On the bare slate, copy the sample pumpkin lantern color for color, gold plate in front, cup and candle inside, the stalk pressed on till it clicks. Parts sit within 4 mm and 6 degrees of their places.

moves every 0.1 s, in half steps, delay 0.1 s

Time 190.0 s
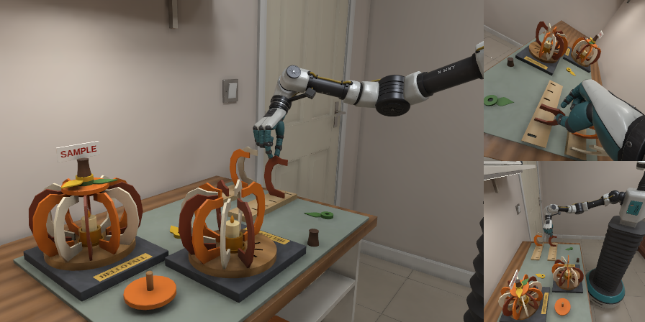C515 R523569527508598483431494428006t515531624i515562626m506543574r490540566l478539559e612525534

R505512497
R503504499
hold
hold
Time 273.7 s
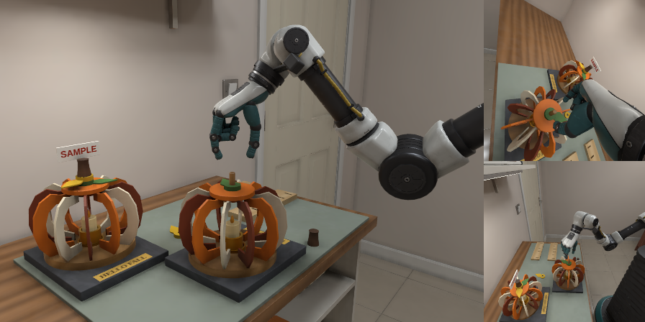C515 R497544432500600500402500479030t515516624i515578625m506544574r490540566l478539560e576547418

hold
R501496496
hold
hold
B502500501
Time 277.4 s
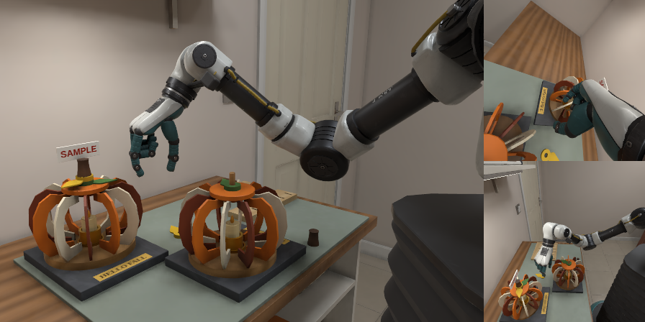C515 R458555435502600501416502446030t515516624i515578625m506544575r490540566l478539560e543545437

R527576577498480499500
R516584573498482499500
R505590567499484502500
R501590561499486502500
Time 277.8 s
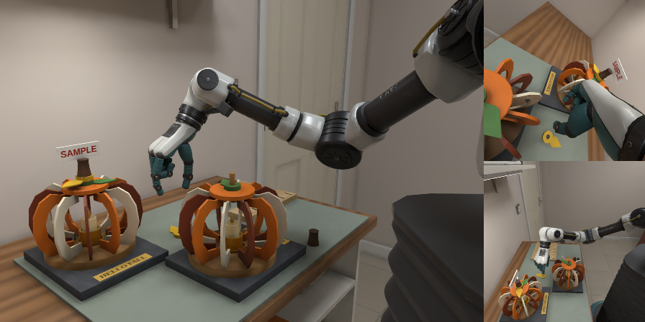C515 R463571450503600500424502436030t515516624i515578625m506544575r490540566l478539560e552541446

R499584552499488502500
R502572545501490503500
R505558535501492503500
R506546527501494503500
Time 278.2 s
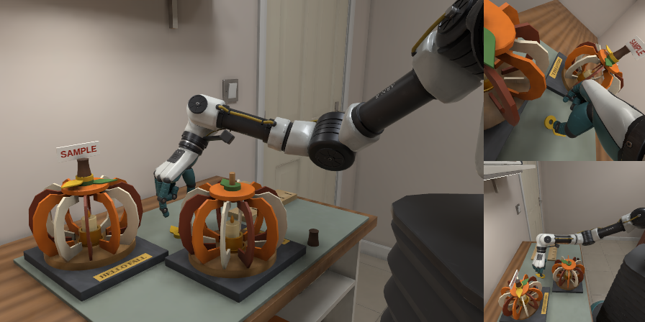C515 R462587460501600500429501430030t515516624i515578625m506544575r490540566l478539560e549541444

R505530516501496503500
R503516509
R503504503
hold
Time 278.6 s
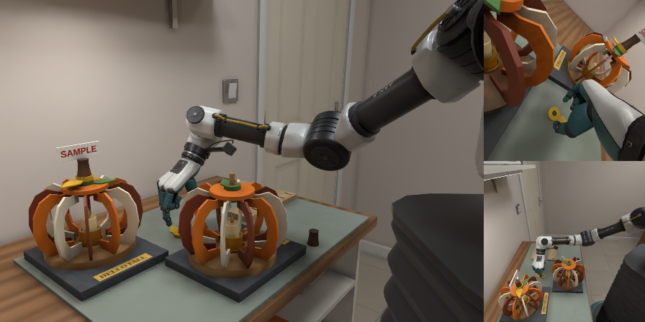C515 R463593464500600500430500428030t515516624i515578625m506544575r490540566l478539560e546541443

R503496497
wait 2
R503508497500498500500
R501522496
R501534496
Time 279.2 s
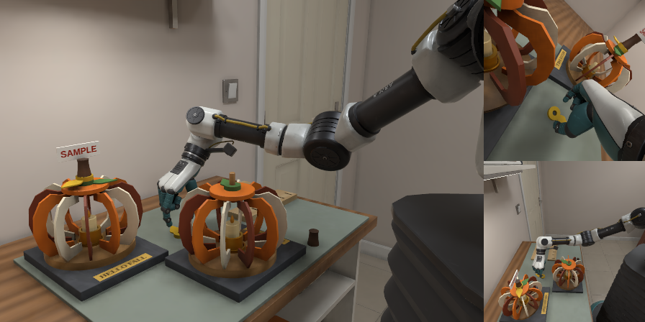C515 R463594464500600500431500428030t515516624i515578625m506544575r490540566l478539560e546541442

R501536496
R503528497499500502500
R503518497
hold
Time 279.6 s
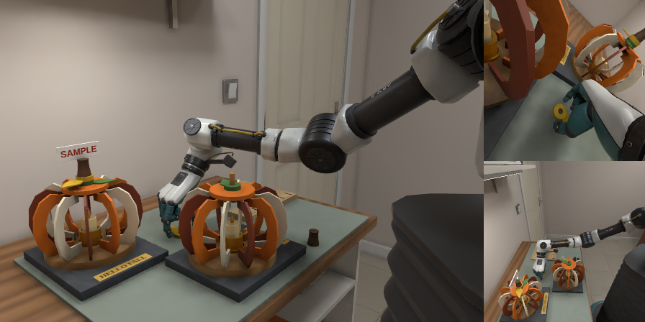C515 R463601464500600500431500428030t515516624i515578625m506544575r490540566l478539560e543541440

R503502497
hold
Rt500505500i500495500
hold
hold
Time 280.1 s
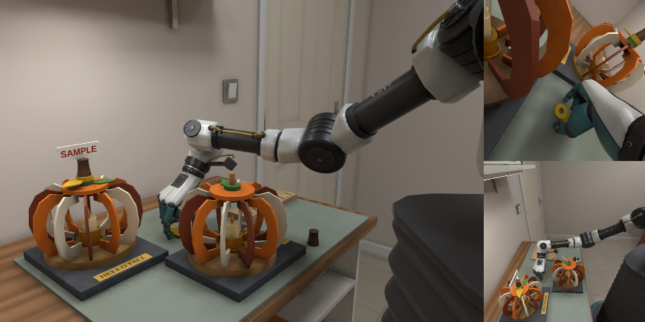C515 R463602464499600500431500428030t515516624i515578625m506544575r490540566l478539560e543541440

Rt500505500i500495500
Rt500505500i500495500
Rt500505500i500495500
Rt500506500i500494500
Ri500494500
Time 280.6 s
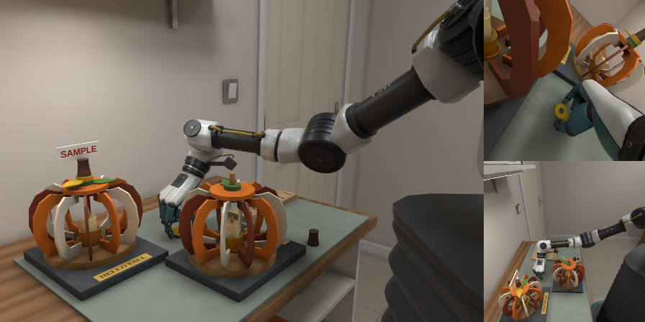C515 R463601464499600500431500428024t515519625i515573626m506544574r490540566l478539560e543541440

Rt500506500i500494500
Rt500506500i500493500
Rt500507499i501492499
Rt500507499i501491499
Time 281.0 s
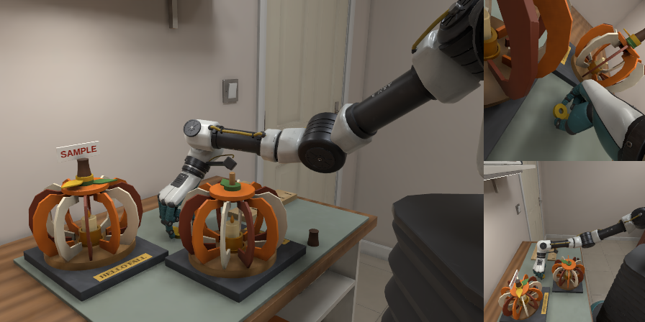C515 R463601464499600500431499428018t515523625i514569626m506544574r490540566l478539560e543541440

Ri501493498m500500499r500500499
R504504499501500498500t500508498i501490497m500500497r500500497l501500497
hold
R505498497m500500497r500500497
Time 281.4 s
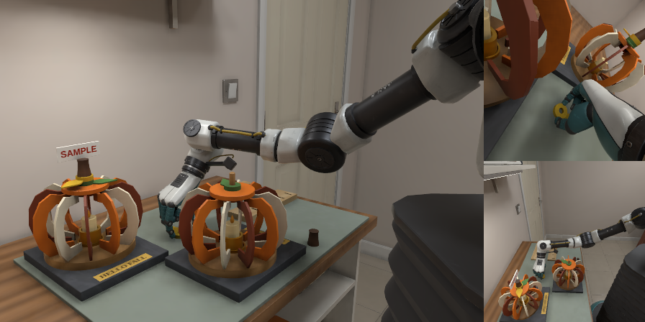C515 R463601464499600500431499428016t515525625i515568626m506544573r490540564l479539558e542541440

R505488497m500500497r500500497l500500498
R503472499
R499452497500504500500m500500497r500500497l500500498
R495434496500510500500
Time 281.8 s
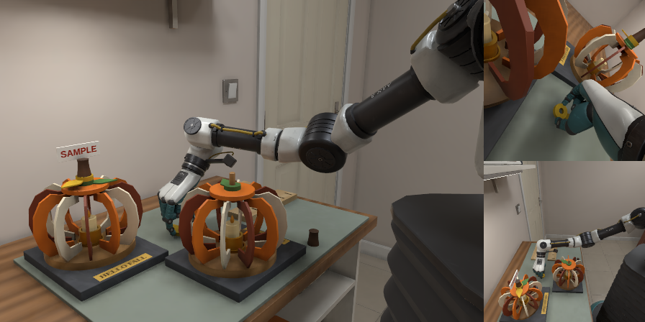C515 R463599464500600500431500428017t515524625i515568625m506544569r490540561l479539556e543541440

R491420497500518500500t501508498m500500497r500501498l501501498
R482406496500526500500
R480398496500534500500
R480394491500538500500
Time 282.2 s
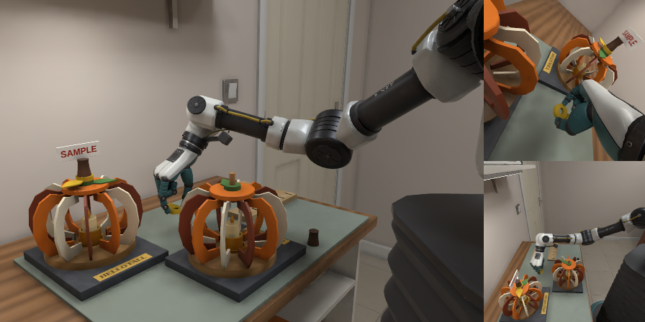C515 R460584464500600500422500437017t515524624i515568625m506544566r490541559l479540554e547540444

R481394487500540500500i501491499m500500499r500501499l500501499
R480396478500542500500
R479400470500542500500
R479404461499540502500
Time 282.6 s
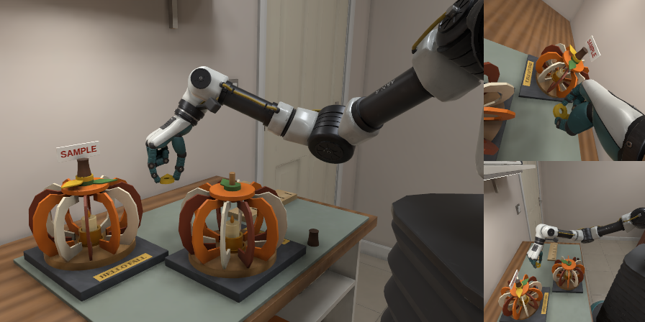C515 R456564461500600500408500461017t515524624i515568626m506544565r490542558l479541553e549538447

R480408458499540502500
R486414455500540500500
R487418456500538500500
R490428454500536500500
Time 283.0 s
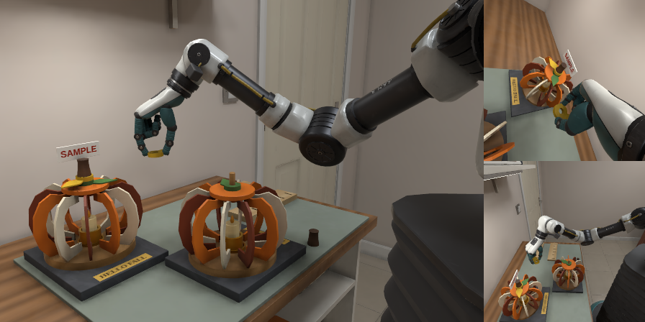C515 R452547454500600500401500487017t515524624i515568626m507544565r490542558l479541553e544539443

R493440458500530500500
R495454465501524498500
R497464472501518498500
R496474480500512500500
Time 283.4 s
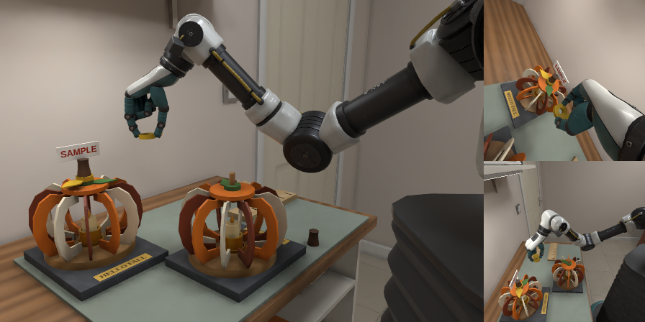C515 R450537447500600500400500506017t515524624i515568626m507544565r490542558l479541553e535540434

R499482485500508500500
hold
hold
hold
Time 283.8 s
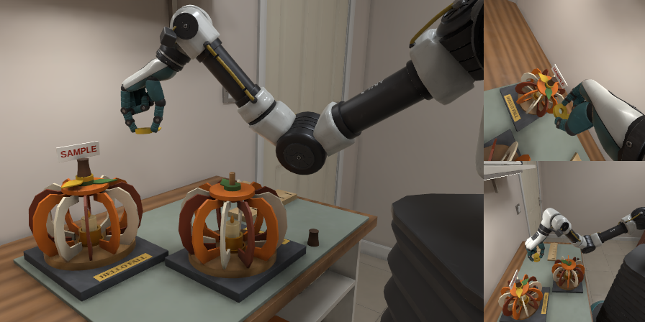C515 R449534444500600500401500511017t515524624i515568626m507544565r490542558l479541553e531539430

hold
B500506495
B501516485
B502528473
B503539464
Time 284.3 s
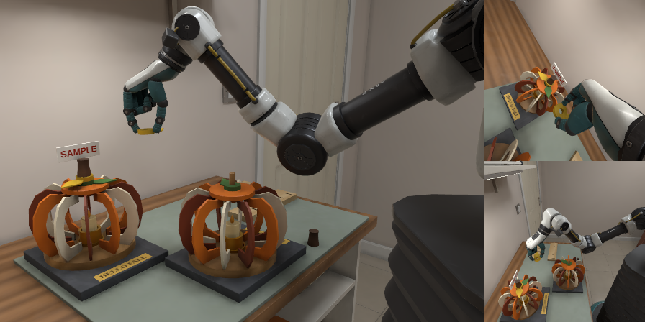C515 R451535445500600499401500513017t515524624i515568626m507544565r490542558l479541553e532539428

B503549455
B504558447
B506564441
B506566438
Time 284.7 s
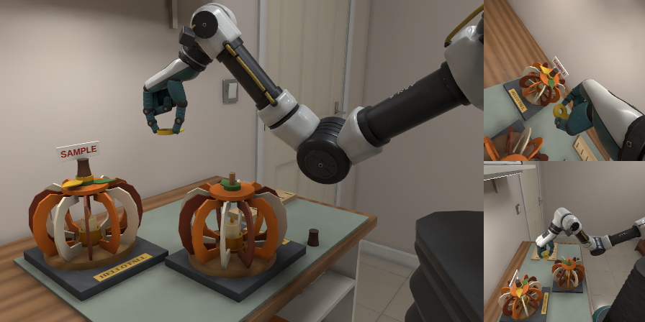C515 R463534441500600500403500525017t515524624i515568626m507544565r490542558l479541553e541540414

B507568436
B506567438
B506565440
B505559444
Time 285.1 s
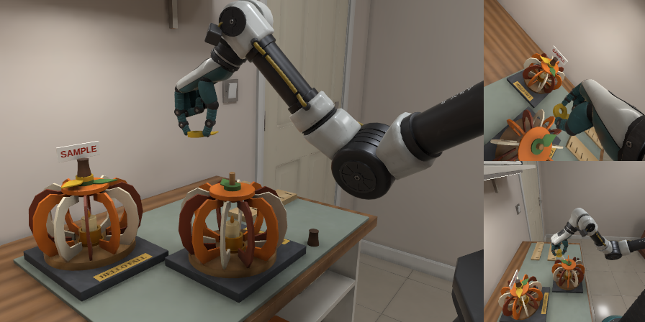C515 R479534433500600500409500542017t515524624i515568626m507544565r490542558l479541553e552539394

B505553450
B503544459
B502535468
B501523479
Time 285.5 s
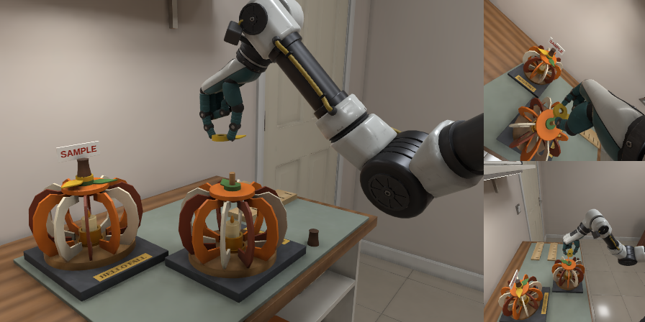C515 R491534425500600500416500555017t515524624i515568626m507544565r490542558l479541553e558539376

B500511490
hold
hold
hold
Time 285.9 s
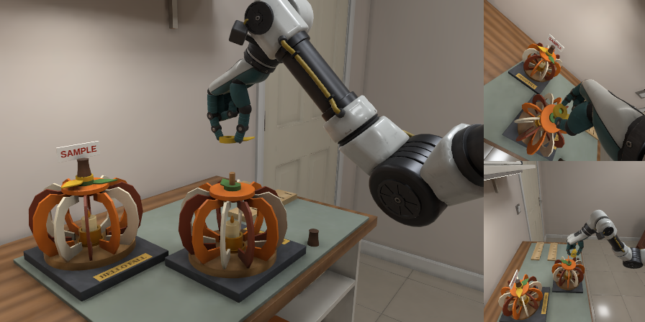C515 R494534423500600500419500558017t515524624i515568626m507544565r490542558l479541553e559539371

hold
hold
hold
hold
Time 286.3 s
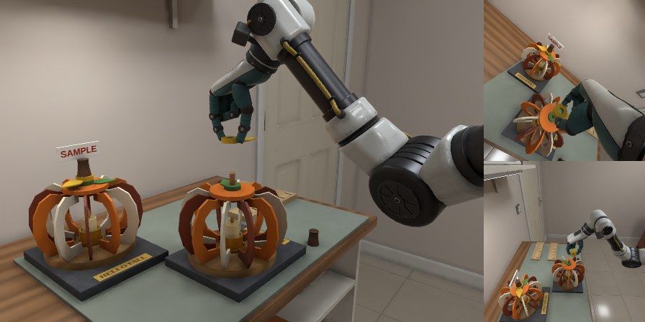C515 R494534423500600500419500558017t515524624i515568626m507544565r490542558l479541553e558539371

hold
R503498499500502500500
R501498498500506500500
R501500498500510500500
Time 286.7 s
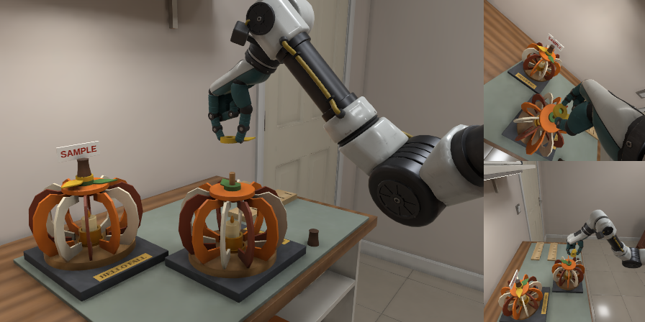C515 R494534423500600500419500558017t515524624i515568626m507544565r490542558l479541553e558539371

R500504500500514500500
R501508503500520500500
R501512504500526500500
R502514507502534501500
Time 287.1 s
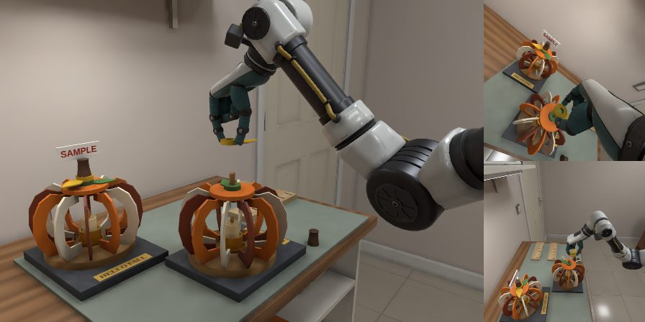C515 R494536424500600499424500565017t515524624i515568626m507544565r490542558l479541553e557541370

R503518509502538501500
R503518509501540498500
R503518509501540498500
R503518509500542500500
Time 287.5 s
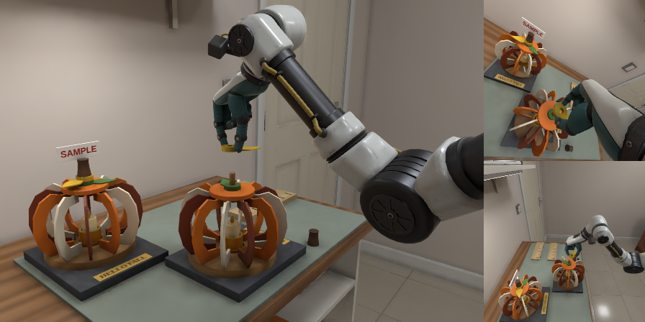C515 R495540426500600500442500581017t515524624i515568626m507544565r490542558l479541553e554543366

R503520509502542501500
R503520509502542501500
R504518508501540498500
R504518508501540498500
